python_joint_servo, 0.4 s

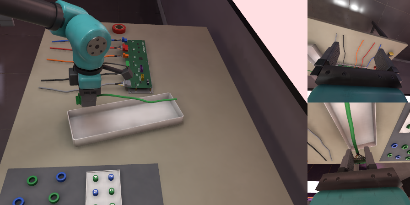R joints -5 43 81 -21 65 -160, 702 -271 129, -7 1 -100, -8 -100 0, 30. L joints -29 25 111 -21 55 34, 524 80 212, 0 0 -100, 16 99 0, 94. Camera 629 -838 663, 32 65 -69, 93 -34 11
right.servo_j([-0.087, 0.742, 1.408, -0.368, 1.127, -2.784])
right.gripper.move(0.030)
left.servo_j([-0.506, 0.440, 1.943, -0.372, 0.965, 0.588])
left.gripper.move(0.094)

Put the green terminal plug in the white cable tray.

right.servo_j([-0.079, 0.733, 1.422, -0.379, 1.120, -2.877])
right.gripper.move(0.000)
